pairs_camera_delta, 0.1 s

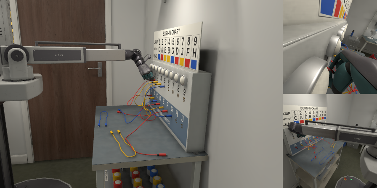R 77 -89 1440, 40 87 30, 22 22 -95, 0, tips 17 38 105, 19 58 103, 7 32 69, -7 28 64, -17 31 56. Base. Camera 469, 2 -97 -23

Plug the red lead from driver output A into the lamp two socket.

position x=+0 y=+1 z=+1 rotation rx=+0.0 ry=+0.0 rz=+0.1 thumb thumb_x=+0 thumb_y=-2 thumb_z=+0 index index_x=+0 index_y=+2 index_z=+1 middle middle_x=+0 middle_y=+0 middle_z=+0 ring ring_x=+0 ring_y=+0 ring_z=-2 little little_x=+1 little_y=+0 little_z=+0 | base forward=+0 left=+0 turn_left=+0.0
